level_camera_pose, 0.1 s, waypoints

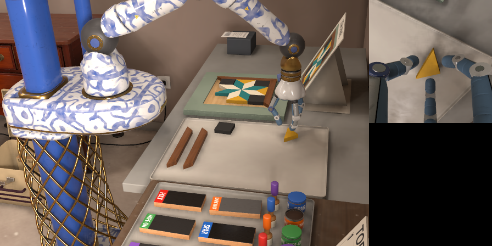R 280 745 1383, 0 100 0, 94 0 -35, 41, tips 0 -29 147, 25 14 146, -25 14 147. Base. Camera 1594, -3 46 88, 100 7 0
R570686596500600500594500465041t500500500i500500500m500500500 B500500500

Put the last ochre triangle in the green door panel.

R571687591501600500594499467041 B501500500
